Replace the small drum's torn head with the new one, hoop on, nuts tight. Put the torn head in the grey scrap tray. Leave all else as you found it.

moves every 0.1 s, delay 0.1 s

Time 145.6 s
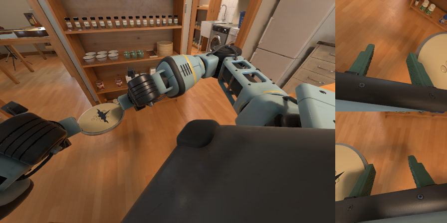C544 R455580348453567557576498565060e547538356 L410579308448567553572502569059e405565211 E446544

B505493496
B504494497
B503495497
B502496498
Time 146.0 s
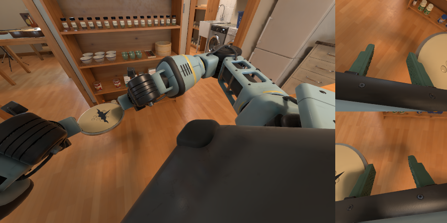C544 R455580348453567557576498565060e547538356 L410579308448567553572502569059e405564212 E446544

B502497499
hold
B501499499
B501498499
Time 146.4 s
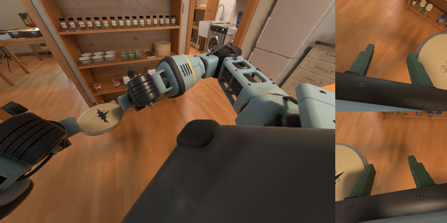C544 R455580348453567557576498565060e547538357 L410579308448567553572502569059e405564212 E446544

B502496498
B504495497
B505493496
B505492496
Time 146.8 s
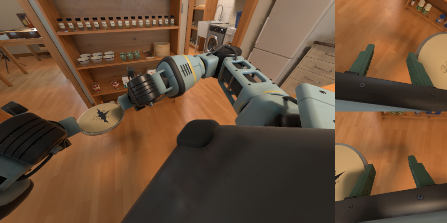C544 R455580348453567557576498565060e547538356 L410579308448567553572502569059e405565211 E446544

B505492496
B505493497
B504494497
B503495497
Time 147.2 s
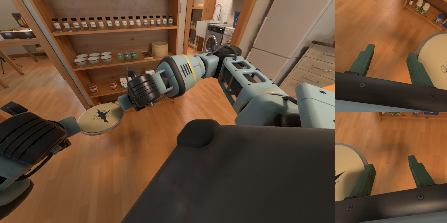C544 R455580348453567557576498565060e547538356 L410579308448567553572502569059e405564211 E446544

B503496498
hold
B504498502
B512494508
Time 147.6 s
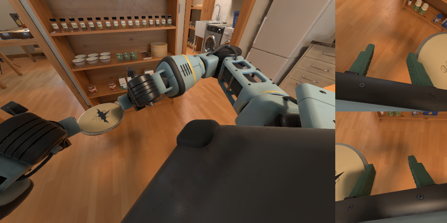C544 R455580348453567557576498565060e547538357 L409579308448567553572502569059e405565212 E446544

B524489517
B535484525
B545480531
B551477535
